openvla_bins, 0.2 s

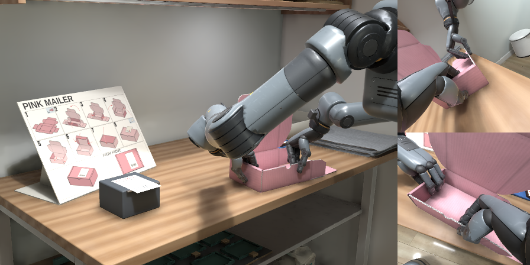R 299 111 1476, -13 98 -12, -63 1 78, 0, tips 17 31 122, 23 45 123, 6 46 123, -13 46 119. L 142 138 1434, 21 90 39, -77 39 -50, 4, tips 16 -43 121, 25 -63 124, 6 -64 123, -14 -65 121. Base. Camera 1292, 1 -97 -23

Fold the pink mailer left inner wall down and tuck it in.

128 128 128 128 128 128 0 128 128 128 128 128 128 128 128 128 128 128 128 128 130 128 113 123 148 0 127 137 133 128 123 130 128 125 129 128 127 128 128 128 128
